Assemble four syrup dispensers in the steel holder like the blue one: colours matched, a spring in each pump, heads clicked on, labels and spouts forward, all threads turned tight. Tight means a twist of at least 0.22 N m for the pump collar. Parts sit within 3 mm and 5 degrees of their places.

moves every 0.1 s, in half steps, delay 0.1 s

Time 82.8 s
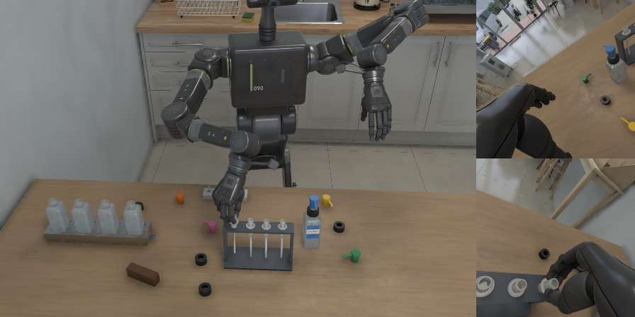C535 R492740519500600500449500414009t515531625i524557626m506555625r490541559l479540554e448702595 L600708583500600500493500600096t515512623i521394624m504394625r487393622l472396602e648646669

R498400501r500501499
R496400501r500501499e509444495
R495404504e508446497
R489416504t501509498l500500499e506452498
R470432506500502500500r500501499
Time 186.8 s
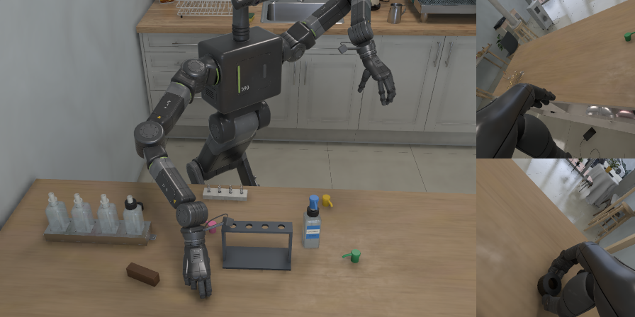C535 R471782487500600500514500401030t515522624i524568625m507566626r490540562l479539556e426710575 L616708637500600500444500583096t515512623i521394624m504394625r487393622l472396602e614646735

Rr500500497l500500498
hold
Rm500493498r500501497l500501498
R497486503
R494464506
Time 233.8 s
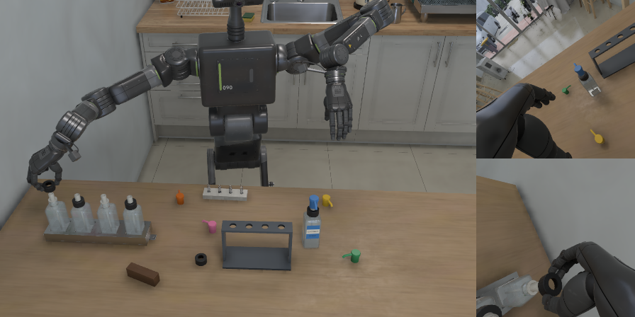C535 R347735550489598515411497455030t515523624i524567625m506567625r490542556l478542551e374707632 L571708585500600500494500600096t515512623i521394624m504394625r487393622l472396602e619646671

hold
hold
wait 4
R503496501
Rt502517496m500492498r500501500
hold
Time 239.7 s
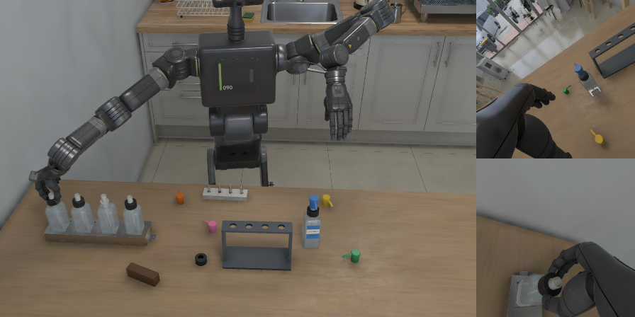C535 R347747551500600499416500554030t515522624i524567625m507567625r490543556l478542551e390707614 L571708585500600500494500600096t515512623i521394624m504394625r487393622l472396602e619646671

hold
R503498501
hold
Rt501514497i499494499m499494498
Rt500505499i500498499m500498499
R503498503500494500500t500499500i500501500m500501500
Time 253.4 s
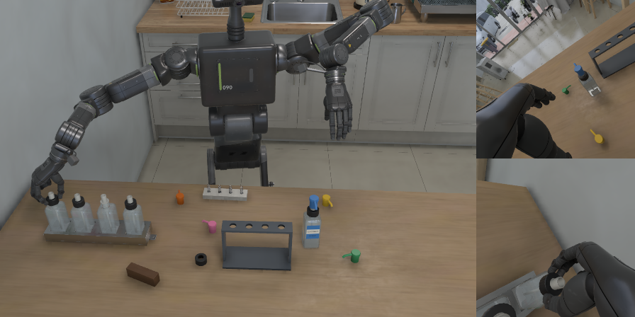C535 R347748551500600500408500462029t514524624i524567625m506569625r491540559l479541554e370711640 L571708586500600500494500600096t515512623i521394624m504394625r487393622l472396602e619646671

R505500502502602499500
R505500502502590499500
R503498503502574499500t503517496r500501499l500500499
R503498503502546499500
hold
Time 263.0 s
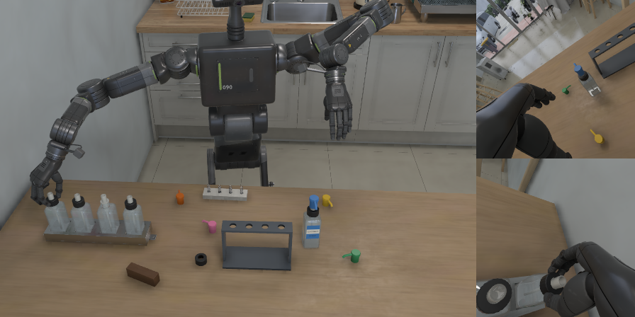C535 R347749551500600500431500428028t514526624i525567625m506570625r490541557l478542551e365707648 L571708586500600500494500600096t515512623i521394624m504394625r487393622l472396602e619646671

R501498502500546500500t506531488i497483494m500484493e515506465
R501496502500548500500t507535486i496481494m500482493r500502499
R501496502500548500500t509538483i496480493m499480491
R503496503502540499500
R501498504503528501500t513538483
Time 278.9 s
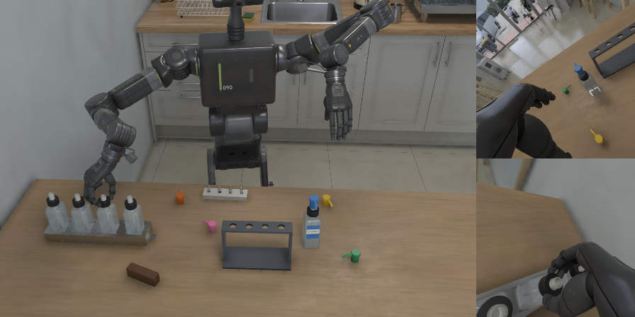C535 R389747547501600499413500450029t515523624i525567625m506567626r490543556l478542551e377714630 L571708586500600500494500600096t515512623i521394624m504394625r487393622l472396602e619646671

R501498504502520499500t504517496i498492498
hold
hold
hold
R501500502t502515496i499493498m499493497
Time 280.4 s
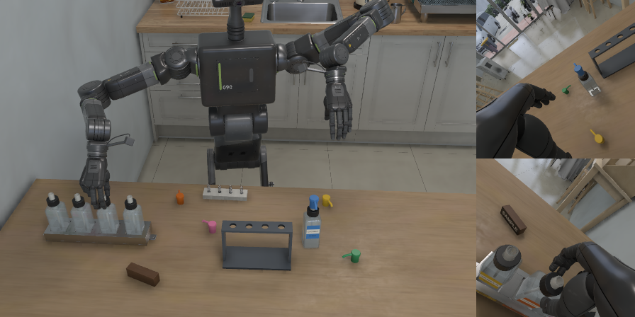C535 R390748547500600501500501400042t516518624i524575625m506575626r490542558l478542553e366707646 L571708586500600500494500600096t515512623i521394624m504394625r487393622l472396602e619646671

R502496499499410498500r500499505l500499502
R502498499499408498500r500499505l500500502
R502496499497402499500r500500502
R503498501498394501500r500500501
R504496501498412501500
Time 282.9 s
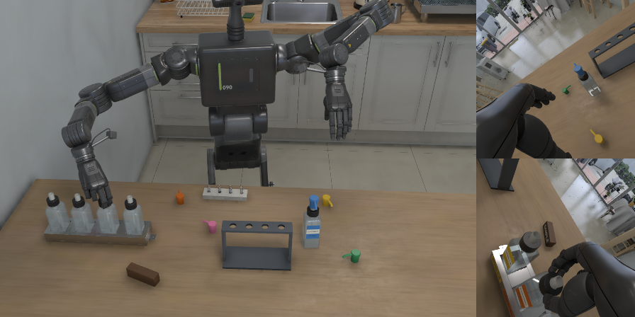C535 R389748547499600500545501411029t515524624i524568625m507569625r490540562l479540555e367708643 L571708586500600500494500600096t515512623i521394624m504394625r487393622l472396602e619646671

R503498501500592500500
R501498502500596500500r500501497l500500498
R500498500500602500500
R500498500500608500500
R500498500500612500500t503518495r499501499l500501499
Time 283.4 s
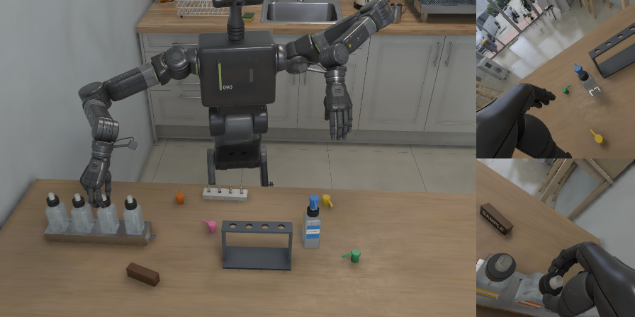C535 R389748547500600500462500408029t515524624i524568625m507569625r490541558l479540552e368709643 L571708586500600500494500600096t515512623i521394624m504394625r487393622l472396602e619646671

R503498501500616500500
R503498501503608501500
R503498503503566501500t504518496r500501499l500501499
R501498504503524501500
hold
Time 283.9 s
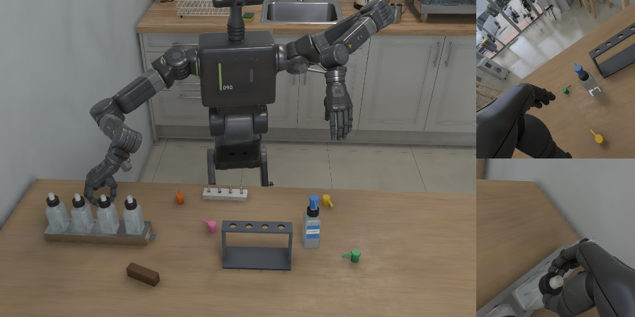C535 R390748547500600499404500471029t515524624i524568625m507569625r490542557l478542551e381716626 L571708585500600500494500600096t515512623i521394624m504394625r487393622l472396602e619646671

hold
hold
Rt502517495r500501500
Rt501508498i499496499m500496499
R503498501500492500500t500499500i500501500m500501500r500499500
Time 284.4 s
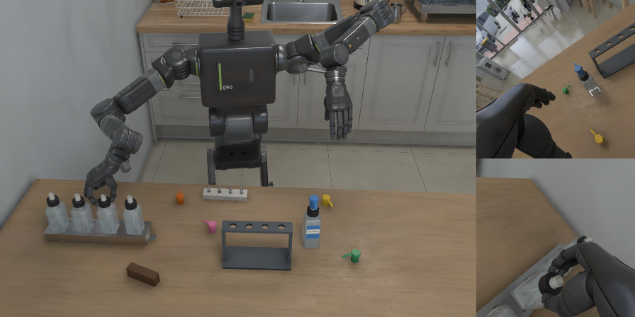C535 R390748547500600500404500473030t516523624i524568625m507569625r490543556l478542551e382716625 L571708585500600500494500600096t515512623i521394624m504394625r487393622l472396602e619646671

R500498500500452500500r500499500e465484534
R498498501499412498500t500499500i500502500m500502500
R499498503499390498500t500499500i500502500m500502500
R501498502499388498500t500497500i500503500m500503500
R501496502500392500500t500496500i500503500m500504500
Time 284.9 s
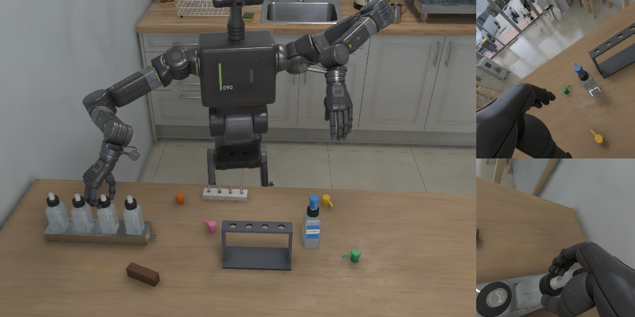C535 R390748547500600501447501415036t516521624i524572625m507572625r490542556l478542551e370711639 L571708586500600500494500600096t515512623i521394624m504394625r487393622l472396602e619646671

R502496499499394498500t500497500r500500501l500499501e468464548
R504496499499402498500t499499500i500502500r500498503
R502496499497410499500r500499506l501498505
R502496499497412499500r500499504l500499503
R500496500499410498500r500500503l501499506
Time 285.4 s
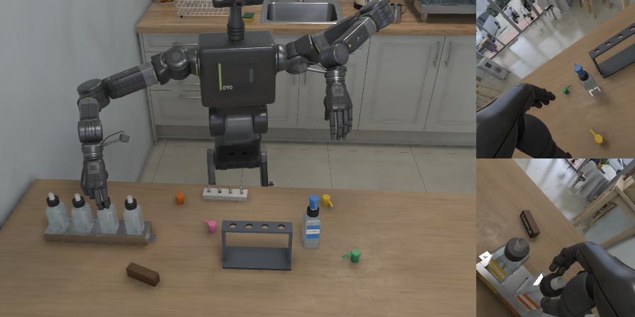C535 R390748547499600501524501403041t515518624i524574625m507575625r490540560l478540554e366706646 L571708586500600500494500600096t515512623i521394624m504394625r487393622l472396602e619646671

R502498499499408498500i499500500r500500502
R502498499499402498500r500500502l501499504
R503498501500394500500r500500502
R504498501498416501500r500500502
R504498501498458501500r500500502
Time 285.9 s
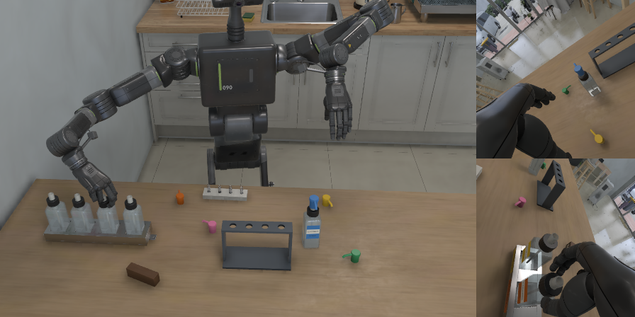C535 R390748547500600500592500461041t515518624i523574625m507575625r490540564l479539559e377709628 L571708585500600500494500600096t515512623i521394624m504394625r487393622l472396602e619646671

Rr500500502
Rt500501500
hold
hold
Rt500504500i500497500m500496500
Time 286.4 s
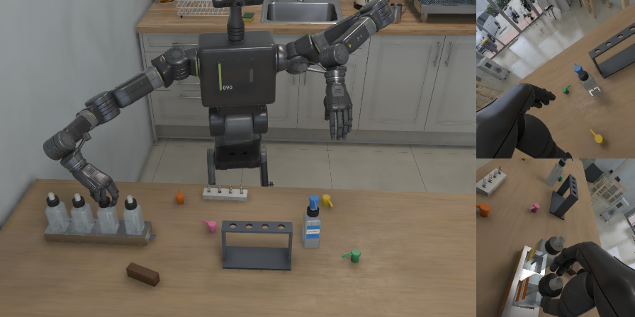C535 R390748547500600500594500466041t515519625i523574625m507575625r490540566l479539559e378709627 L571708586500600500494500600096t515512623i521394624m504394625r487393622l472396602e619646671

R503498501500502500500t500505500i500496500m500495500
Rt500505500i500496500m500495500
R501496502500502500500t499505500i500496500m500495500
R501496502500502500500t499500500i500496500m500494500
R501498502500510500500t500503499i500499500m500498499
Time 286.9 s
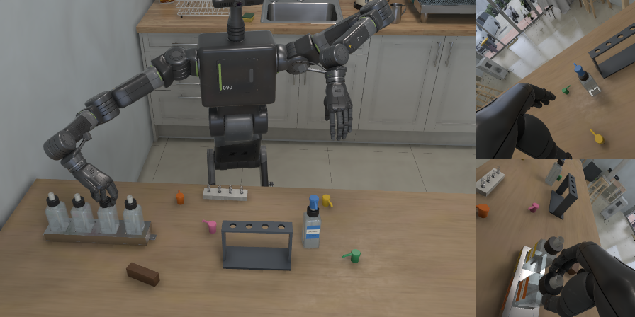C535 R390748547500600500594500465032t515523625i523570625m507569626r490540566l479539559e378709627 L571708585500600500494500600096t515512623i521394624m504394625r487393622l472396602e619646671

R499498503501548502500t501511497i500497499m499497498r500500498l500500499
R498498501501588502500t502519495i499495498m499495497r500500497l500500497e446494579
R499498503500600500500t502519495i499493498m499493497l501500497
R501496504497596499500t503517496m500492497r500500497
R501496504498590501500i499492498r500500497l501501498
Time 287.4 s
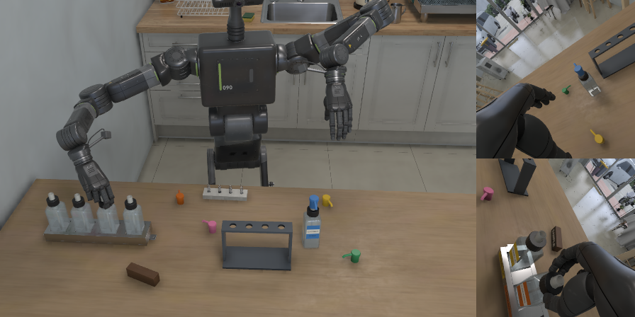C535 R390748547499600501557501418029t515525624i524570625m506569625r490540563l479539557e369708639 L571708586500600500494500600096t515512623i521394624m504394625r487393622l472396602e619646671

R503498501500588500500l500500498
R502498499500588500500t502516496r500500497l500500498
R500498500500592500500m500492498l500500498
R500498500500598500500r500501497l500501498
R500498500500604500500
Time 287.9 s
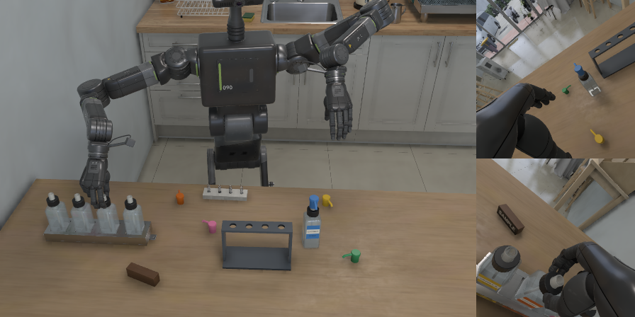C535 R390748547500600501479501402029t515525624i524570625m506569625r491540559l479540554e366706645 L571708586500600500494500600096t515512623i521394624m504394625r487393622l472396602e619646671

R500498500500608500500
R501498502501614502500r499501498l500501498
R503498501501614502500
R503498503501586502500
R503498503503540501500r500502499l500501500
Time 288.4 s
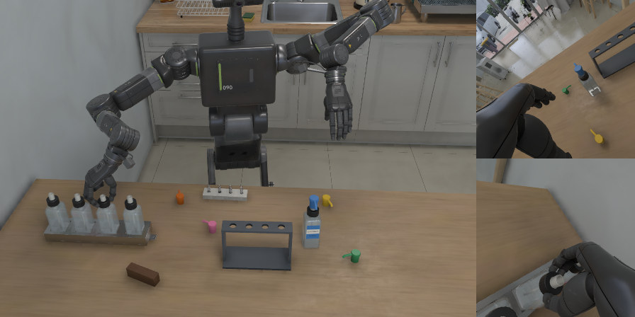C535 R390748547500600499407500463029t515525624i524570625m506569625r490541556l478541551e377713629 L571708585500600500494500600096t515512623i521394624m504394625r487393622l472396602e619646671

hold
R499496503502502499500
hold
R501498502
hold
Rt501507499i499496500m500496499
R501498502500498500500t500499500i500501500m500500501
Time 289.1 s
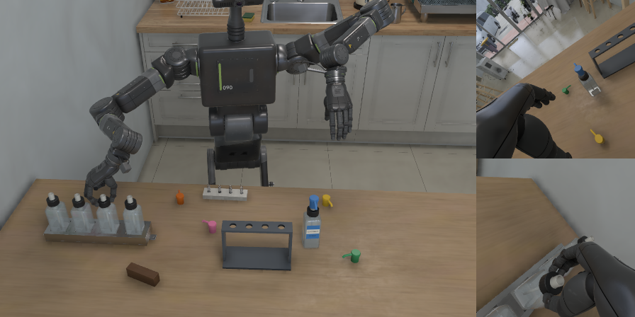C535 R390748547500600500404500472029t515525624i524570625m506569625r490543556l478542551e381714625 L571708585500600500494500600096t515512623i521394624m504394625r487393622l472396602e619646671

R501498502500470500500m500501500
R500498500500426500500t500499500i500502500m500502500
R499496503499398498500t500499500i500502500m500503500
R499498503499390498500t500497500i500503500m500503500
R501498502499390498500i500502500
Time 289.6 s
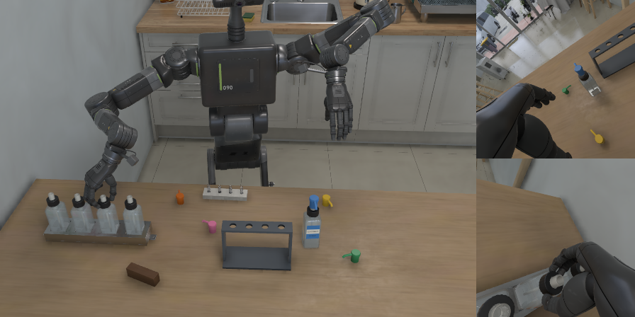C535 R390748547500600501426500433034t515522624i524572625m506571626r490543556l478542551e373712634 L571708585500600500494500600096t515512623i521394624m504394625r487393622l472396602e619646671

R503496501499392498500i500500499e465466555
R502496499499396498500i500499500m500502500r500498502l500499502
R499496498497404499500i500501500r500499504
R502498499499410498500t500499500r500497505l501498505
R500498500499412498500r500499506l500499504
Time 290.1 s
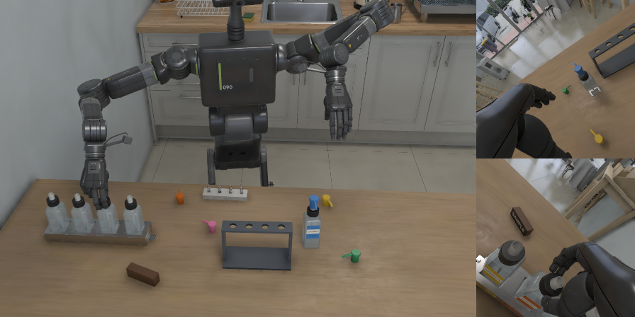C535 R390748547499600501520501402039t515520624i524574625m506575626r490542559l478541553e366706645 L571708586500600500494500600096t515512623i521394624m504394625r487393622l472396602e619646671

R502496499499410498500r500500504l500500503
R503498501499406498500r500500504l500500502
R504498501499398498500r500500502
R504498501498412501500r500500502l500500501
R504496501498450501500l500500501
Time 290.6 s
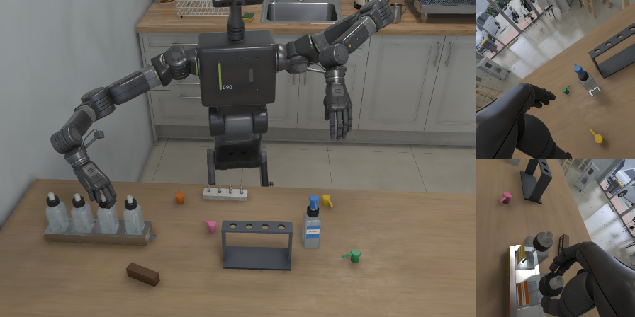C535 R390748547501600500587500450040t515519624i524574625m506575626r490540565l478540558e376709629 L571708586500600500494500600096t515512623i521394624m504394625r487393622l472396602e619646671

Rr500500501
hold
hold
Rl501499501
hold
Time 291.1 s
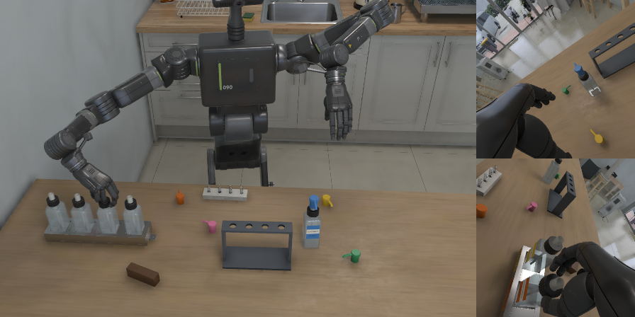C535 R390748547500600500593500462041t515519624i524574625m506575626r490540566l478540558e377709628 L571708586500600500494500600096t515512623i521394624m504394625r487393622l472396602e619646671

Rt500502500i500499500m500497499
Rt500505500i500496500m500494499
R501498502500502500500m500495500
Rt500504500i500496500m500496500
R501498502500502500500t500499500i500497500m500501500
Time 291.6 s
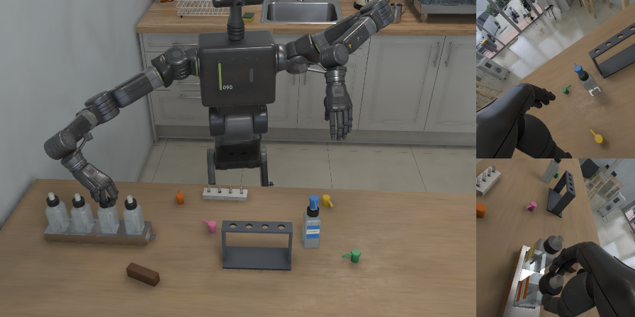C535 R390748547500600500592500462033t515522624i524571625m506570625r490540566l479539559e377709628 L571708585500600500494500600096t515512623i521394624m504394625r487393622l472396602e619646671

Ri500497500m500501500e495494504
R501498502500506500500t500503500i500501501m500499500
R500498500500542500500t501511498i499499500m500495499r500500498l500500499
R500498500501584502500t501515497i499497499m500493498r500500497l500500497
R499498504500598500500t501510498m500495499l501500497
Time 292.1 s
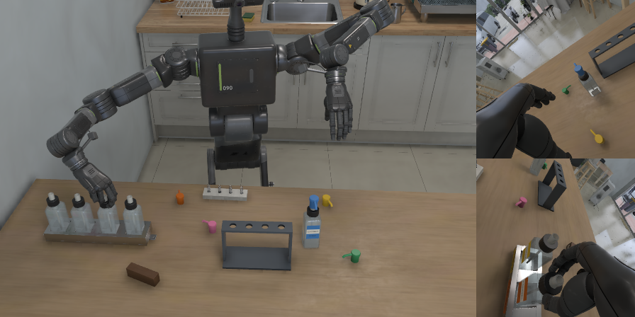C535 R390748546499600501582501443031t515524624i524570626m506570625r490540565l479539559e374709631 L571708585500600500494500600096t515512623i521394624m504394625r487393622l472396602e619646671

R501498504497594499500t501510498i500495499m500494498r500500497
R501498502498590501500t502511498i499494499m499493498r500500497l501501498
R503498501500586500500t502513497l500500498
R502498499500586500500t502515497i499494499m499492498r500500497l500500498
R500498500500592500500t503516496i499493498l500500498
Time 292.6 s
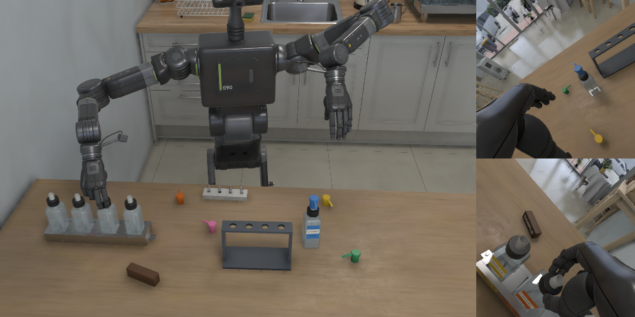C535 R390748547500600500505501400030t514524624i523570625m506569625r490540560l479539554e366706646 L571708586500600500494500600096t515512623i521394624m504394625r487393622l472396602e619646671

R500498500500598500500t503517496i499492498m500491497r500501497l500501498
R501498502500604500500i499491498l500501498
R500498500500608500500
R502498499501612502500r499501498l500501499
R503498501501612502500
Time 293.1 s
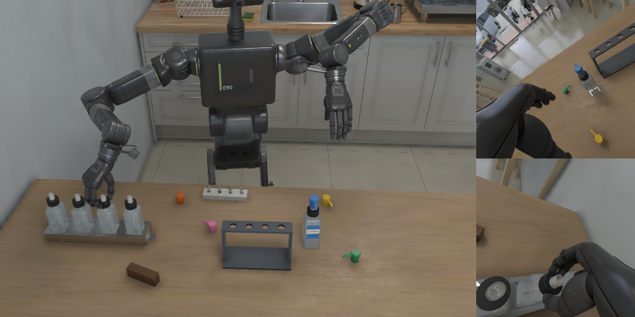C535 R389749547500600500422500438029t515524624i524569625m506569625r490541557l479541552e374712634 L571708586500600500494500600096t515512623i521394624m504394625r487393622l472396602e619646671

R503498503503584501500
R501498504503540501500i499492498r500502499l500501499
hold
hold
hold
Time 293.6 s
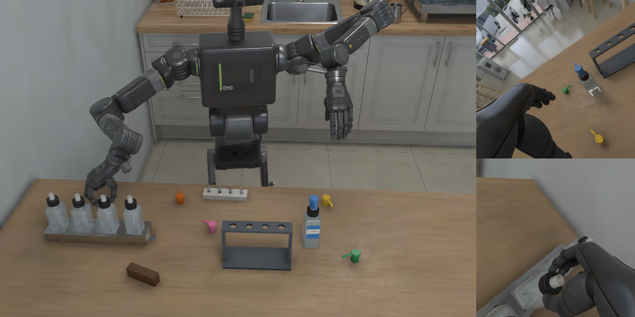C535 R390749547500600500404500471029t515524624i524569625m506569625r490543556l478542551e381714626 L571708585500600500494500600096t515512623i521394624m504394625r487393622l472396602e619646671

hold
Rt502512498i499494499m500494499
R502496499500492500500t500503500i500498500m500498500
R500498500499454498500t500499500i500501500m500501500e469486532
R498498501499416498500t500499500i500501500
R499498503500396500500t500499500i500502500m500502500
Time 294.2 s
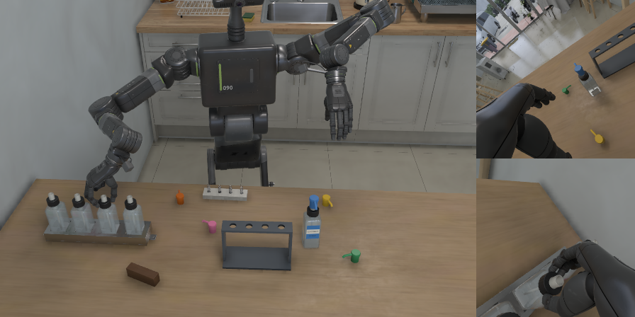C535 R390748547500600500409500458032t515523625i524570625m506569625r490543556l478542551e378713628 L571708585500600500494500600096t515512623i521394624m504394625r487393622l472396602e619646671

R501498502500390500500t500498500i500503500m500503500
R501498502499390498500t500497500i500503500m500504500
R503498501499392498500e469468550
R502498499499398498500i500501500r500499502l500499501
R502496499499408498500i500501500m500501500r500498506l501498505
